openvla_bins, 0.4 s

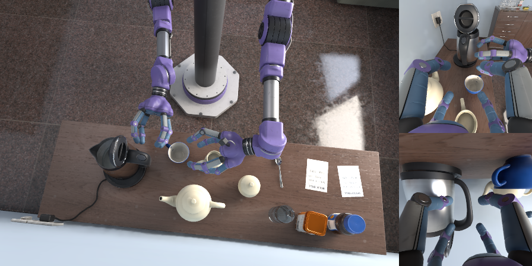R -195 33 1143, -18 98 -8, 67 6 -74, 88, tips 0 -54 179, 54 0 179, 0 54 179, -53 0 179. L -9 76 1060, -90 16 40, -33 -85 -41, 100, tips 0 60 179, 60 0 179, 0 -60 179, -60 0 179. Camera 1232, 1 -29 -96

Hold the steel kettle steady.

134 136 127 138 128 131 114 128 128 128 128 128 128 128 128 128 128 128 128 117 130 127 128 130 128 131 128 128 128 128 128 128 128 128 128 128 128 128
